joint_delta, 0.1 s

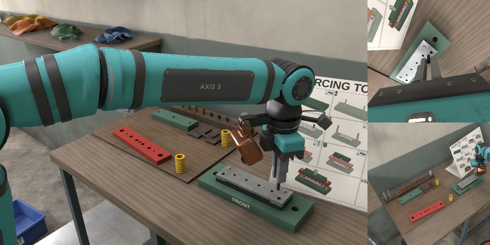R joints 40 3 99 0 77 -164, 542 -402 108, 0 0 -100, -83 -56 0, 11. Base. Camera -111 -486 572, 81 39 -45, 40 -91 -6

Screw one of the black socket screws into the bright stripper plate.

R508498508501495475489 B500500500
